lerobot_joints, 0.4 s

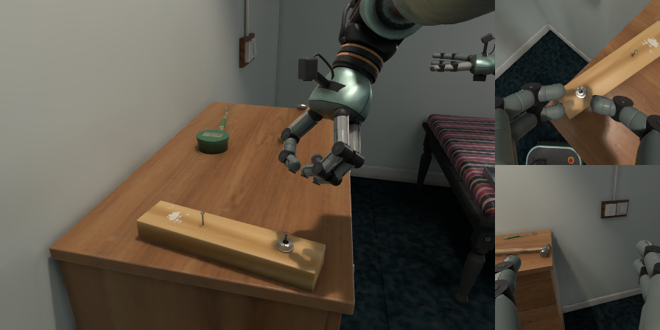R joints 2 25 91 103 -32 11, 624 -257 1108, 85 53 -7, 53 -85 1, 126, tips 0 -75 146, 12 74 147, -12 74 147. L joints -25 78 129 41 -105 -147, 301 521 1088, -11 59 -80, 99 -4 -16, 25, tips 0 22 129, 12 -20 131, -12 -20 131. Torso joints 881. Camera -17 803 1311, 76 -48 -44, -53 -85 1
{"right_j1.pos": 1.6, "right_j2.pos": 24.5, "right_j3.pos": 90.9, "right_j4.pos": 103.1, "right_j5.pos": -32.3, "right_j6.pos": 10.6, "right_grip.pos": 100, "right_thumb_x.pos": 0.0, "right_thumb_y.pos": -74.9, "right_thumb_z.pos": 145.6, "right_index_x.pos": 11.5, "right_index_y.pos": 73.6, "right_index_z.pos": 146.7, "right_middle_x.pos": -11.5, "right_middle_y.pos": 73.6, "right_middle_z.pos": 146.7, "left_j1.pos": -25.4, "left_j2.pos": 78.4, "left_j3.pos": 128.5, "left_j4.pos": 41.1, "left_j5.pos": -105.1, "left_j6.pos": -146.7, "left_grip.pos": 20, "left_thumb_x.pos": 0.0, "left_thumb_y.pos": 21.6, "left_thumb_z.pos": 129.3, "left_index_x.pos": 11.5, "left_index_y.pos": -20.0, "left_index_z.pos": 130.6, "left_middle_x.pos": -11.5, "left_middle_y.pos": -20.3, "left_middle_z.pos": 131.1, "t1.pos": 880.7}

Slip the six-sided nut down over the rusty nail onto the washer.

{"done": true}
